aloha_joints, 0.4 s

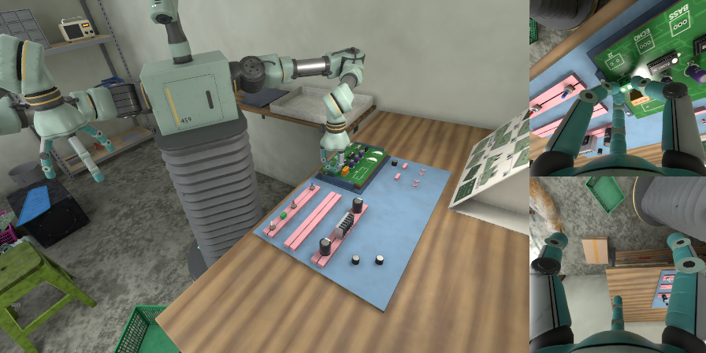R joints 111 58 -75 122 -119 144 103, 354 -281 318, 0 0 -100, 0 100 0, 142, tips 0 -82 147, 71 41 147, -71 41 147. L joints 47 87 -58 131 -129 98 137, 308 408 65, 2 -1 -100, -54 84 -2, 11, tips 0 29 146, 4 -2 147, -6 -1 147. Torso joints 336. Base. Camera 996 19 624, -79 16 -59, 28 95 -12
[0.813, 1.524, -1.014, 2.290, -2.251, 1.703, 2.394, 0.07, 0.000, 0.029, 0.146, 0.004, -0.002, 0.147, -0.006, -0.001, 0.147, 1.932, 1.020, -1.309, 2.128, -2.072, 2.506, 1.806, 1.00, 0.000, -0.082, 0.147, 0.071, 0.041, 0.147, -0.071, 0.041, 0.147, 0.336, 0.000, 0.000, 0.000]

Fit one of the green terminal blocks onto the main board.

[0.798, 1.527, -1.023, 2.286, -2.250, 1.668, 2.396, 0.19, 0.000, 0.007, 0.136, -0.025, 0.015, 0.121, 0.025, 0.015, 0.121, 1.932, 1.020, -1.309, 2.128, -2.072, 2.506, 1.806, 1.00, 0.000, -0.082, 0.147, 0.071, 0.041, 0.147, -0.071, 0.041, 0.147, 0.336, 0.000, 0.000, 0.000]
